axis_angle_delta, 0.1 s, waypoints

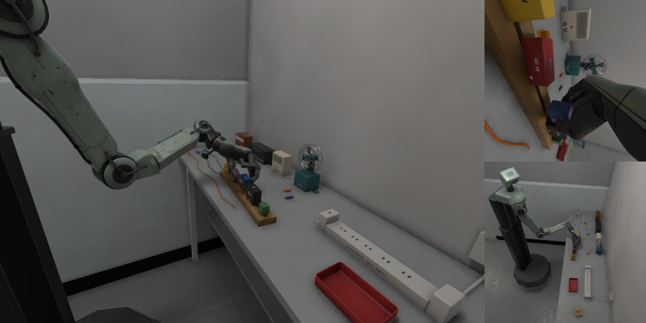R 599 185 916, 19 -76 -62, 97 24 0, 22, tips 20 35 148, 31 76 150, 8 77 149, -13 49 73. Base. Camera 458 -574 1287, 15 92 -36, 99 -15 3

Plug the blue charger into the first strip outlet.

position: 0.1 -0.1 2.2; rotation: 0.17 -0.10 -0.98 0.4; gripper: 0.8; thumb: 0.3 2.7 -0.9; index: -0.2 -1.5 -0.5; middle: -0.1 -1.2 -0.5; ring: 0.0 0.0 -0.1
base: 0.0 0.0 0.0
